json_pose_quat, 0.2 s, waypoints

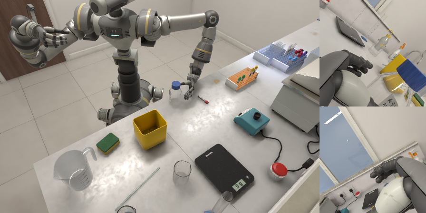R 485 -81 451, -33 92 -22, 92 36 12, 69, tips 13 -2 105, 20 80 105, 5 80 105, -9 33 56, -18 33 50. L 306 398 76, 63 -78 -6, -78 -63 1, 81, tips 13 10 103, 18 -89 104, 3 -90 105, -11 -90 102, -24 -88 86. Camera 1164 399 857, -67 -9 -74, -16 99 2
{"right": {"position": [0.485, -0.081, 0.451], "rotation": [0.488, -0.408, -0.666, -0.390], "gripper": 0.069, "thumb": [0.013, -0.002, 0.105], "index": [0.020, 0.080, 0.105], "middle": [0.005, 0.080, 0.105], "ring": [-0.009, 0.033, 0.056], "little": [-0.018, 0.033, 0.050]}, "left": {"position": [0.306, 0.398, 0.076], "rotation": [0.297, 0.659, -0.312, 0.616], "gripper": 0.081, "thumb": [0.013, 0.010, 0.103], "index": [0.018, -0.089, 0.104], "middle": [0.003, -0.090, 0.105], "ring": [-0.011, -0.090, 0.102], "little": [-0.024, -0.088, 0.086]}}

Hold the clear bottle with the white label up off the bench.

{"right": {"position": [0.489, -0.063, 0.442], "rotation": [0.472, -0.474, -0.642, -0.374], "gripper": 0.059, "thumb": [0.013, 0.010, 0.106], "index": [0.020, 0.074, 0.106], "middle": [0.005, 0.075, 0.105], "ring": [-0.009, 0.034, 0.055], "little": [-0.017, 0.033, 0.049]}, "left": {"position": [0.322, 0.377, 0.072], "rotation": [0.291, 0.662, -0.306, 0.619], "thumb": [0.013, 0.009, 0.104], "index": [0.018, -0.087, 0.105], "middle": [0.003, -0.088, 0.105], "ring": [-0.011, -0.088, 0.102], "little": [-0.024, -0.087, 0.087]}}
